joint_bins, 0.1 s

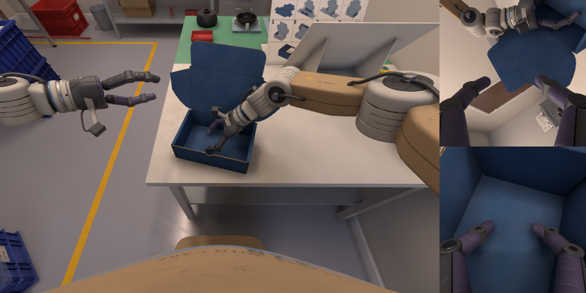R joints 79 6 -103 59 -38 20 148, 465 37 821, 0 64 -77, 100 0 0, 50, tips 0 -34 146, 0 33 146. L joints 88 71 -101 120 -4 11 51, 443 161 1056, 44 -86 -25, 31 40 -86, 62, tips 0 39 146, 0 -39 146. Torso joints 481. Base. Head 0 56. Camera 94 2 1338, 55 0 -83, 0 -100 0

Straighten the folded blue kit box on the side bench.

127 131 129 134 128 124 129 102 128 128 128 128 128 128 128 128 128 128 128 128 128 125 128 128 128 128 128 128 128 128 128 128 128 128
